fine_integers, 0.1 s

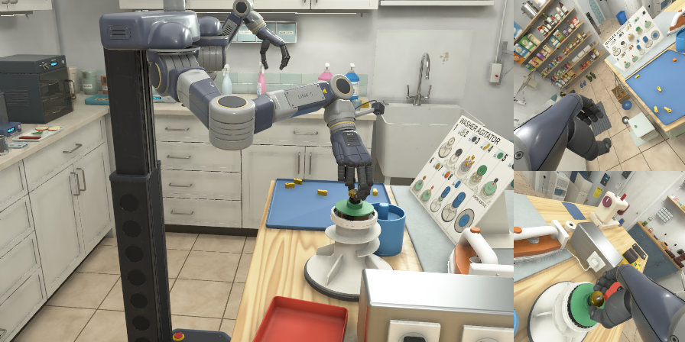R 525 -334 223, 1 0 -100, 34 -94 0, 28, tips 15 25 124, 23 68 125, 7 68 125, -10 40 66, -21 39 60. L 282 422 405, 0 0 -100, -100 0 0, 40, tips 15 -19 124, 21 -74 125, 4 -75 125, -12 -75 122, -27 -77 109. Base. Camera 406 -1359 635, -10 94 -34, 99 10 0
52527,-33403,22306,-30929,-5454,-101,2763,1545,2546,12410,2328,6784,12547,677,6833,12538,-976,4030,6615,-2139,3899,5989,28211,42169,40543,-22191,22215,-2,3990,1518,-1950,12395,2096,-7419,12511,413,-7461,12516,-1241,-7493,12168,-2736,-7731,10945,0,0,0

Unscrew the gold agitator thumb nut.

52418,-33344,22203,-31017,-4995,22,2186,1544,2832,12411,2328,6459,12546,675,6584,12541,-977,4032,6590,-2123,3902,5904,28157,42130,40573,-22196,22213,0,4015,1529,-1921,12399,2096,-7341,12538,409,-7525,12489,-1244,-7475,12165,-2721,-7771,10944,1,-2,3
